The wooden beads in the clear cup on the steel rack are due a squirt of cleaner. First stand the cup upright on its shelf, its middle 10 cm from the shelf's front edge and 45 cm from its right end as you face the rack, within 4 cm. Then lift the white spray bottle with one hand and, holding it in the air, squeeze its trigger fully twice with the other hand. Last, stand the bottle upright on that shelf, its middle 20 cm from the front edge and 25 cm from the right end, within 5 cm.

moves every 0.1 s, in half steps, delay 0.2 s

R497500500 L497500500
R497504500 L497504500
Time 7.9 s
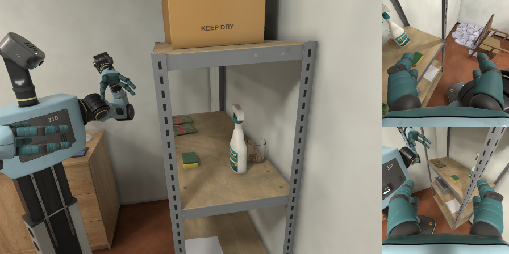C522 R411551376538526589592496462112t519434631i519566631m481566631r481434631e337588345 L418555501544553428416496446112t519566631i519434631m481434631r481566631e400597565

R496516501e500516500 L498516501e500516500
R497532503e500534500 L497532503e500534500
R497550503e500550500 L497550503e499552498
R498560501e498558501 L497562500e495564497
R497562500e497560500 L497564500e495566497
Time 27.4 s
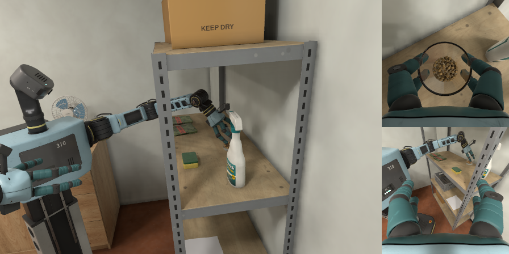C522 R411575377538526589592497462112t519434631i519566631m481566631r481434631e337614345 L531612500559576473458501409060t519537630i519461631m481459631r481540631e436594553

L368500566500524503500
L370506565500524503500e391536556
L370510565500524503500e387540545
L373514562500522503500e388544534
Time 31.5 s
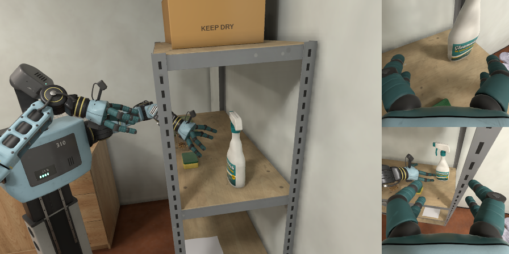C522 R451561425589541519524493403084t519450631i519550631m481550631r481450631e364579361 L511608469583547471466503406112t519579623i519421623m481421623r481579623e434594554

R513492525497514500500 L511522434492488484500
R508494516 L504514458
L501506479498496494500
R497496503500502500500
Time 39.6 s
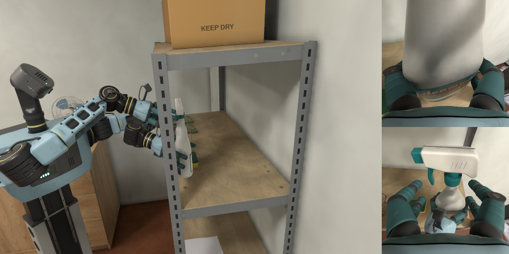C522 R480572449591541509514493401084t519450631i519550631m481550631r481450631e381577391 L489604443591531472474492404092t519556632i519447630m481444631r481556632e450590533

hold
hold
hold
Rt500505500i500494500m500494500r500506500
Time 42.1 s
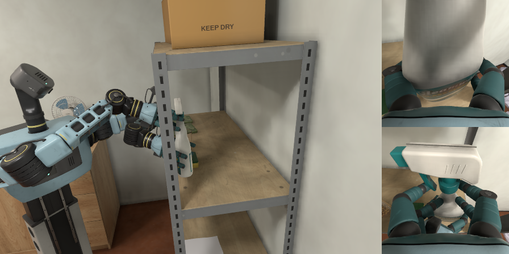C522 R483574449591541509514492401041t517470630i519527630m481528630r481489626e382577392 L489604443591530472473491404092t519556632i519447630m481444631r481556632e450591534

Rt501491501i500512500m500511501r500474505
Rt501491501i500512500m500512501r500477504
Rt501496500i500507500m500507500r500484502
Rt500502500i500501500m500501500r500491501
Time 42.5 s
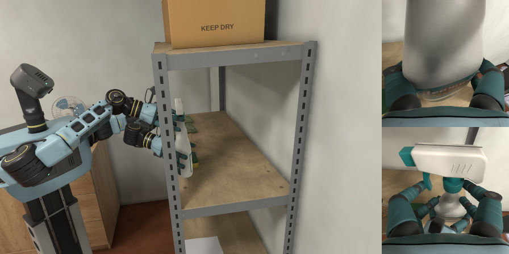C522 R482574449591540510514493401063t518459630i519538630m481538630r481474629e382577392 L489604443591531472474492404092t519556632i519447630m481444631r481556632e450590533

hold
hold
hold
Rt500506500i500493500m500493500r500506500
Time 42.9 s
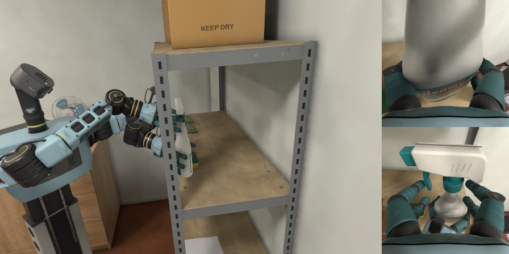C522 R483574449591540510514493401071t518457631i519544631m481544631r481458631e382578392 L489604443591532472474492404092t519556632i519447630m481444631r481556632e450590533

Rt500512500i500487500m500487500r500512500
Rt500512500i500488500m500488500r500512500
Rt500499500i500488500m500488500r500512500
Rt500506499i500490499m500490499r500508499
Rt500522495i500471492m500471492r500526491
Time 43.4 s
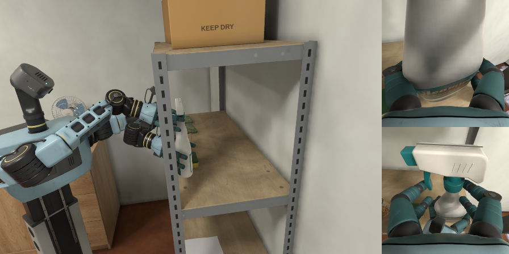C522 R483574449591540510514493401056t518463631i519536631m481536631r481468631e382578392 L489604443591532472474492404092t519556632i519447630m481444631r481556632e450590533

Rt500537489i500456481m500456481r500540480
Rt501536487i500453476m500453476r500538477
Rt501530489r500524486
Rt501529489i500458477
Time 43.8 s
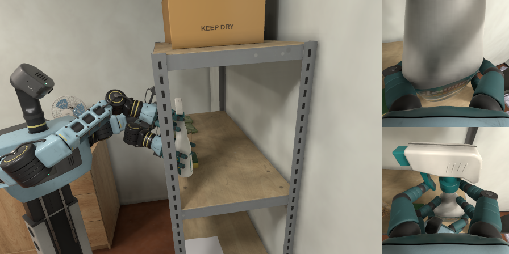C522 R483574449591540509514492401040t518471630i519527630m481527630r481489626e382577392 L489604443591531472473491404092t519555632i519447630m481444631r481556632e450590534

R494496505r500523487
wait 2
Rt500515496i500477492m500476492r500512494
Rt500501500i500501500m500501500r500500499
Rt500498500i500502500m500502500r500498500
Rt500496500i500503500m500503500r500495501
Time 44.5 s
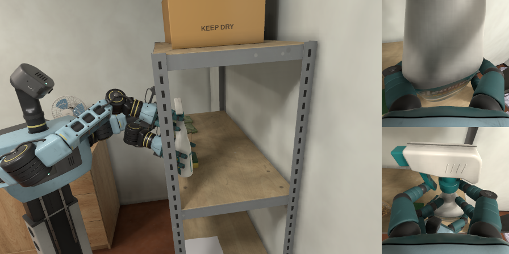C522 R483574449591541509514492401040t518470630i519527630m481528630r481489625e382577392 L489604443591531472473491404092t519555632i519447630m481444631r481556632e450590534

Rt501493500i500507500m500507500r500481504
Rt501486501i500516500m500516501r500470506
Rt501485500i500517499m500517500r500472504
Rt500493500i500511500m500511500r500480502
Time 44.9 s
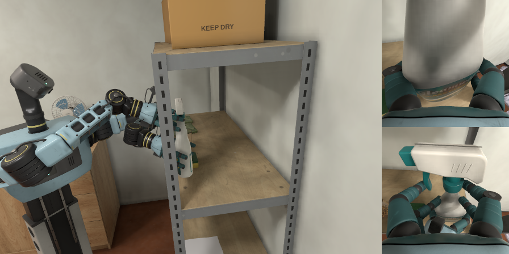C522 R482573449591540510514493401065t518458631i519539631m481539630r481474629e382577392 L489604443591531472474492404092t519555632i519447630m481444631r481556632e450590533

Rt500501500i500502500m500502500
Rt500504500r500494500
R489496499
R477490498
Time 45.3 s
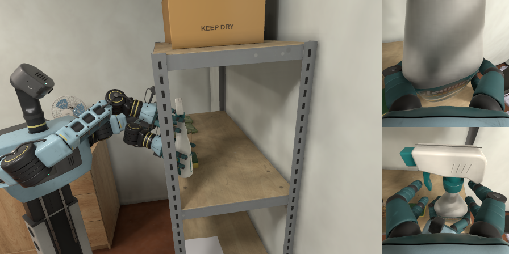C522 R482573449591540510514493401081t518452631i519548631m481548631r481455631e382577392 L489604443591532472474492404092t519555632i519447630m481444631r481556632e450590533

R466484497m500499500
R458480496500498500500
R451476494500496500500e487488472 L502496506501498502500
R444470494500494500500e485484469 L521500516503492500500
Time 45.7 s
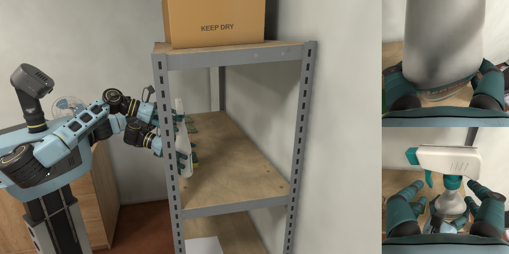C522 R479572449591540510514493401079t518453631i519548631m481548631r481453631e381577389 L489604443591532472474492404092t519555632i519447630m481444631r481556632e450590533

R440464492500490500500 L544504529504484502500
R437458492500486500500 L563508542504478502500
R437452492500480500500 L577506553506474501500
R437450492498478501500 L589502564507470502500
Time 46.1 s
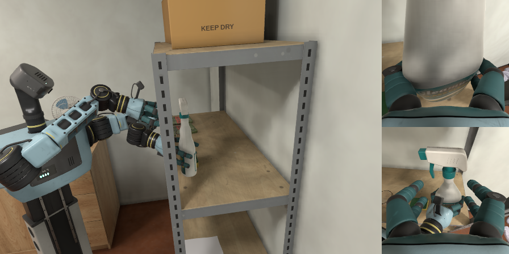C522 R470566448591540515519493402079t518453631i519548631m481547631r481453631e378575383 L495605447592533479480493402092t519556632i519447630m481444631r481556632e450591534

R437450492498476501500 L590498576507466502500
R440450492500476500500 L586500587507464502500
R444454494500478500500 L571510594507462502500
R449456495500480500500 L551524598508464501500
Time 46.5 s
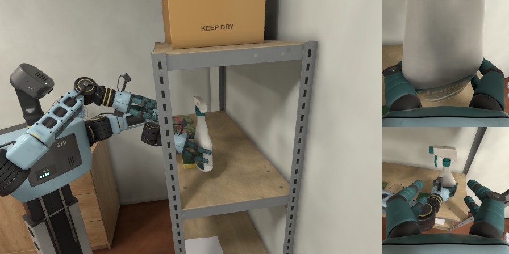C522 R460559447588540526531493405079t519453631i519548631m481547631r481453631e375574377 L511607459594534497498497400092t519555632i519447630m481444631r481556632e449592536

R455462495500482500500 L531538588507468502500
R459466494500484500500 L513548572506474501500
R462470495500486500500 L503550552504480502500
R467474494500486500500 L496548527
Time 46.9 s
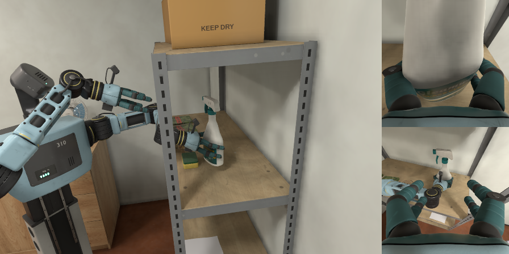C522 R454553446585540534540493409079t519453631i519548631m481547631r481453631e373573374 L518612473593535514515500401092t519555632i519447630m481444631r481556632e447593539

R475480495 L496536511
R482488497 L494520502
hold
L493498501500500500500
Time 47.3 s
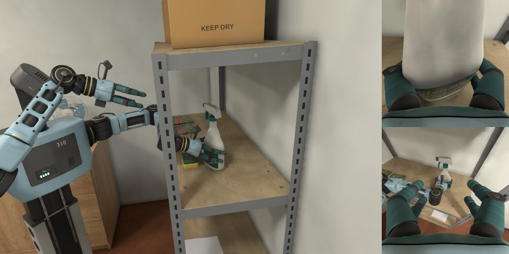C522 R450549445582540540546493412079t519453631i519548631m481547631r481453631e371573372 L519620478591535521521502402092t519555632i519447630m481444631r481556632e447595540

hold
hold
L496498498500500500500t500469501i500521502m499550497r499450496
Lt500490501i500507501m500517502r500483502
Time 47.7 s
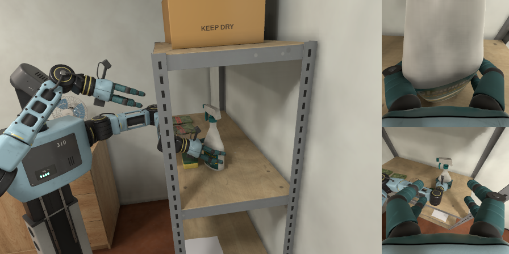C522 R449549446582540540547493412079t519453631i519548631m481547631r481453631e371573372 L518621478591535521521501402092t519556632i519447630m481444631r481556632e447595540

Lt500501500i500499500m500499500r500501500
Lt500503500i500497500m500497500r500503500
Lt500504501i500496501m500496501r500504501
Lt500515496i500479496m500484496r500517494
L497498500t500523489i500472489m500477489r500526486
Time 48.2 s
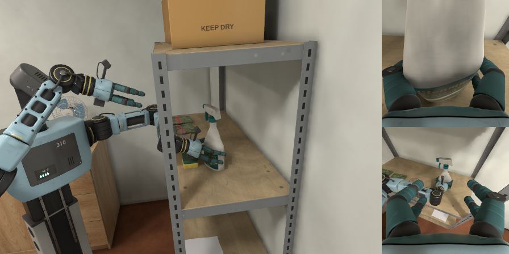C522 R449549446582540540547493412079t518453631i519548631m481547631r481453631e371573372 L518621478592535520521501402102t519561631i519442630m481439631r481560632e447595540

Lt500518491i500473488m500484492r500517491
Lt500507496i500484491m500493495r500507496
Lt500499500i500500499r500499500
Li500507504
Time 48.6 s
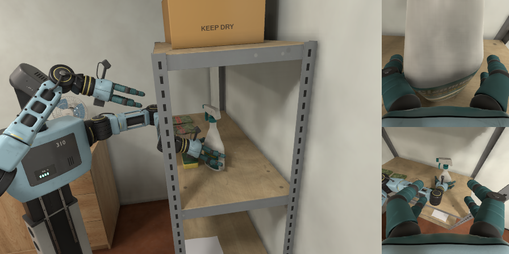C522 R449549445582540540547493412079t518453631i519548631m481547631r481453631e371573372 L518621478591535520521501402112t519581622i519415621m481421623r481580623e447595540

Li500507504
Li500504502
hold
L494496499
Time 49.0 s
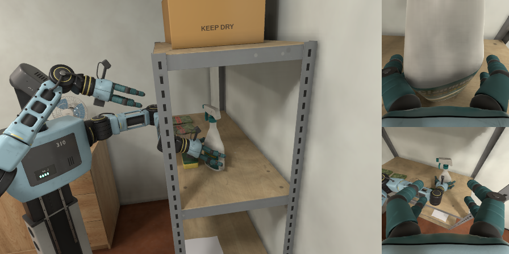C522 R449549446582540540547493412079t519453631i519548631m481547631r481453631e371573372 L518621478591535521521501402112t519579623i519420623m481421623r481579623e447595540

L479490496
L461484493
L441474488
L428468484
L419460483
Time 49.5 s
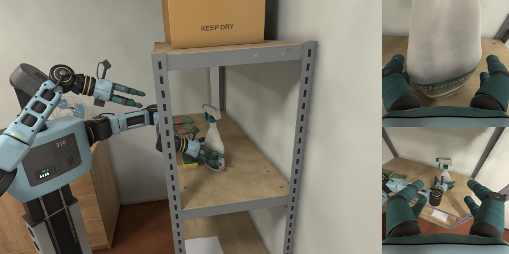C522 R449549446582540540547493412079t519453631i519548631m481547631r481453631e371573372 L515619477591535520521501402112t519579623i519421623m481421623r481579623e447595540

L416456483e506486488
L422456484e509484485
L429460486e509480482
Re496498498 L440464487e510486481
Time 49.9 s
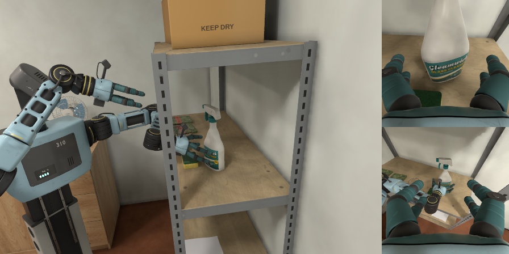C522 R449549446582540540547493412079t519453631i519548631m481547631r481453631e371573372 L504614475592535520521501402112t519579623i519421623m481421623r481579623e447594540

L450470489
L468480492
hold
hold
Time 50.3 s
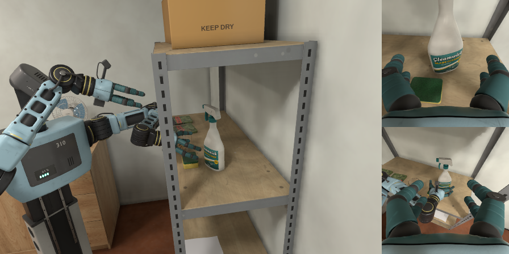C522 R449549446582540540547493412079t519453631i519548631m481547631r481453631e371573372 L493608472592535520521501402112t519579623i519421623m481421623r481579623e448591537

hold
L496498501
hold
hold
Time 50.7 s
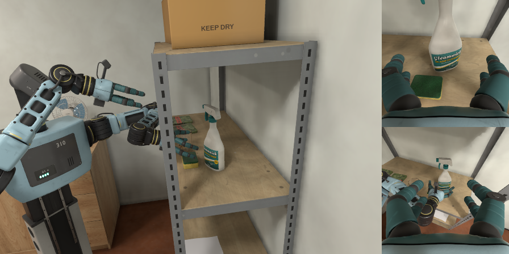C522 R449549446582540540547493412079t519453631i519548631m481547631r481453631e371573372 L492607472591535520521501402112t519579623i519421623m481421623r481579623e449591537

hold
hold
hold
hold
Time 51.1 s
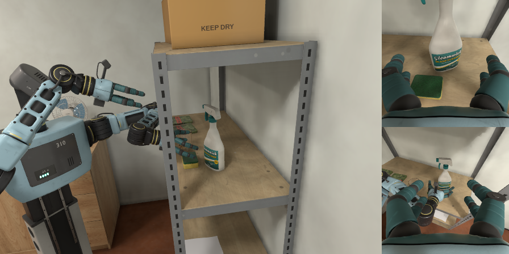C522 R449549446582540540547493412079t518453631i519548631m481547631r481453631e371573372 L492607472591535521521501402112t519579623i519421623m481421623r481579623e449591537

hold
hold
hold
hold
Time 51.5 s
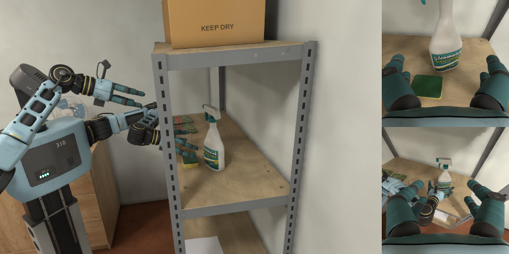C522 R449549446582540540547493412079t518453631i519548631m481547631r481453631e371573372 L492607472591535521521501402112t519579623i519421623m481421623r481579623e449591537

done
